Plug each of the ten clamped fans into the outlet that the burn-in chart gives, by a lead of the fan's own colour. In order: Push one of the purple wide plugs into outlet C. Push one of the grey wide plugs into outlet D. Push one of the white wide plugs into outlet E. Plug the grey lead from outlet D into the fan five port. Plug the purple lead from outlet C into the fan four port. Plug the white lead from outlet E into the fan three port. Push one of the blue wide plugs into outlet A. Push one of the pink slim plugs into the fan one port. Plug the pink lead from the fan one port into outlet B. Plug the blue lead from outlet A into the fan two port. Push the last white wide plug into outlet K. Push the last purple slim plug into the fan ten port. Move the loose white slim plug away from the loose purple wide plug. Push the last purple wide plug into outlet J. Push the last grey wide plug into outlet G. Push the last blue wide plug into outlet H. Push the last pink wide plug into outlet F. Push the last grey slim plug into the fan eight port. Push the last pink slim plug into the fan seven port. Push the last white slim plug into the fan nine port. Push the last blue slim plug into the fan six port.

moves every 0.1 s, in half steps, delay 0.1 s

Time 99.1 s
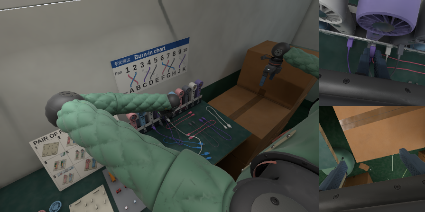C542 R669653471500600500582500557110e748624375 L493684431472588537583503556011e423578336

L492496506499500503500
L492496506
L492498506
L490498511
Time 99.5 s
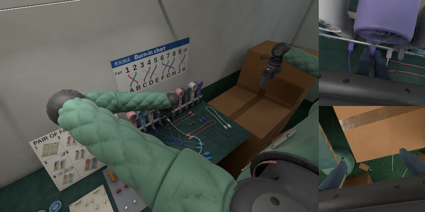C542 R669653471500600500582500557110e748624375 L491684433471588537583504556011e423578337

L491496513
L490496511
hold
L496498502
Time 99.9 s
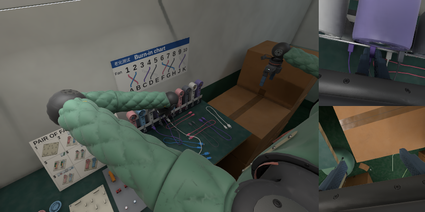C542 R669653471500600500582500557110e748624376 L490683434471589536583504556011e423578337

L502496495
L504496494
hold
hold
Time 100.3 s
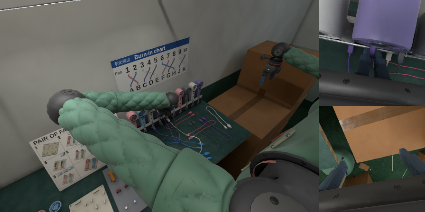C542 R669653472500600500582500557110e748624375 L490684434470588537583504556011e423578337

L499496498
L497496503
L495496504
L497496503502500499510
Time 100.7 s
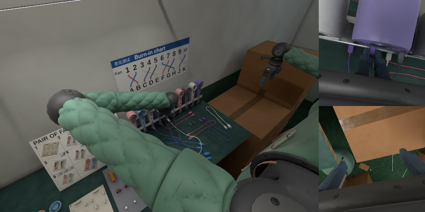C542 R669653471500600500582500557110e748624375 L490684434471589536583504556011e423578337

L498498501
L500496496
L508480483
L514464474501498502500e502478504
